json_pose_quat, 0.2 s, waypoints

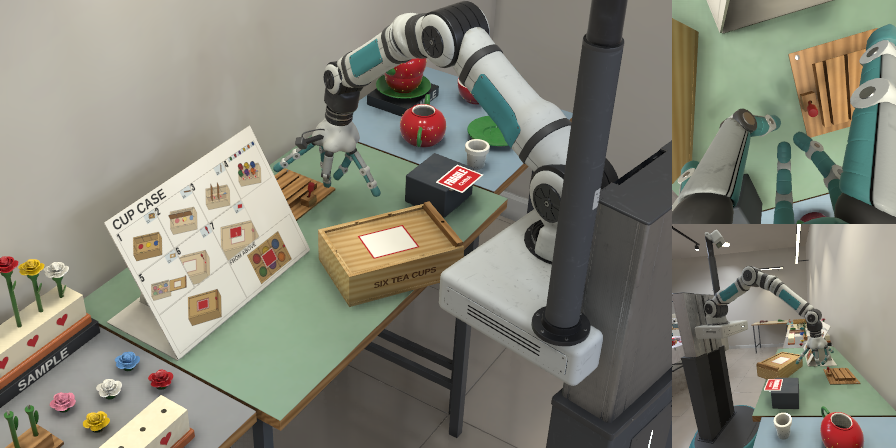R 729 -85 95, 9 9 -99, 51 -86 -3, 24, tips 0 -20 147, 112 -37 129, 12 16 147, -12 16 146, -112 -37 129. Base. Camera -714 1315 1435, 58 -57 -59, -70 -71 -1
{"arm": {"position": [0.729, -0.085, 0.095], "rotation": [0.033, -0.963, -0.263, -0.056], "gripper": 0.024, "thumb": [0.000, -0.020, 0.147], "index": [0.112, -0.037, 0.129], "middle": [0.012, 0.016, 0.147], "ring": [-0.012, 0.016, 0.146], "little": [-0.112, -0.037, 0.129]}, "base": [0.000, 0.000, 0.000]}

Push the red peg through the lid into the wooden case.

{"arm": {"position": [0.769, -0.076, 0.090], "rotation": [0.035, -0.942, -0.325, -0.072], "index": [0.113, -0.037, 0.130], "middle": [0.011, 0.016, 0.147], "little": [-0.112, -0.036, 0.130]}}
